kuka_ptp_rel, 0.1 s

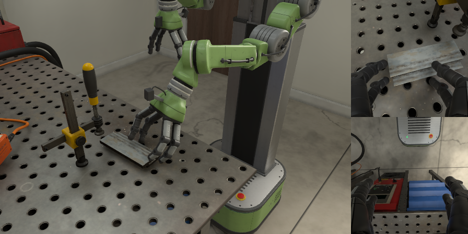R joints -17 -49 94 73 105 165 32, 373 -108 119, 0 0 -100, 0 100 0, 126, tips 18 -74 147, 18 74 147, -18 74 147, -18 -74 147. L joints -6 7 33 63 162 77 -118, 692 118 26, 60 -13 -79, -21 -98 0, 79, tips 18 48 147, 18 -48 146, -18 -48 147, -18 48 147. Torso joints 725. Camera 1071 566 488, -62 -57 -54, -68 74 -1

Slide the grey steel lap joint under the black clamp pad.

R: PTP_REL {A1 0.03, A2 0.08, A3 -0.02, A4 -0.07, A5 0.02, A6 -0.01, A7 -0.02}
L: PTP_REL {A1 -0.80, A2 1.19, A3 -0.55, A4 -1.04, A5 -0.35, A6 -0.52, A7 1.01}
